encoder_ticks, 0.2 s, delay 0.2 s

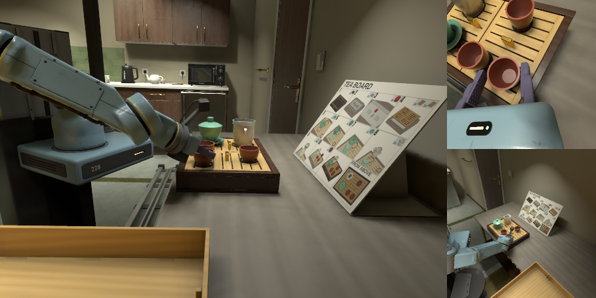R joints 66 69 68 116 -4 20 83, 558 -20 907, 39 77 -50, 90 -44 2, 61. Torso joints 509. Base. Camera 855 -548 1098, -42 86 -28, 89 45 3
2804,2834,2818,3373,2000,2277,2997,61,509,0,0,2048

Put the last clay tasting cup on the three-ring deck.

2845,2762,2871,3409,2036,2303,3014,61,509,0,0,2048
